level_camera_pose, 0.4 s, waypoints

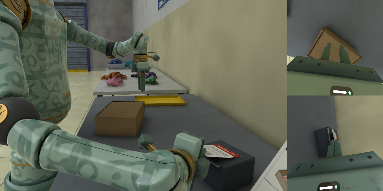R 135 252 473, 54 21 82, 22 -97 11, 0. L -10 191 971, 3 100 0, 29 -1 -96, 28. Base. Camera 353, 0 23 97, 100 0 0
R534563368554521582522403511000 L498548493503600500529499404028 B500500500

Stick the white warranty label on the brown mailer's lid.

R528550373553521582521403512000 L497548493504600500529499404028 B500499500
